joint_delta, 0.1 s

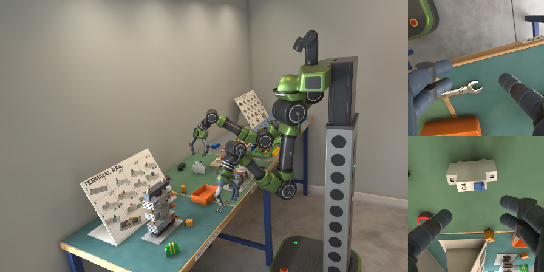R joints -30 41 84 -3 -81 -147, 652 147 133, -1 35 -94, -100 -6 -1, 54, tips 0 -36 145, 12 35 146, -12 35 147. L joints 50 1 142 -12 -104 -168, 288 502 82, 0 0 -100, 36 93 0, 53, tips 0 35 146, 12 -34 147, -12 -35 146. Torso joints 507. Base. Camera -290 1549 779, 51 -80 -31, -86 -51 -10

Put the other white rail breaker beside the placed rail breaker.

R516479497555552420500t500500500i500500500m500500500 L500500500500500500499t500500500i500501500m500500500 B500500500
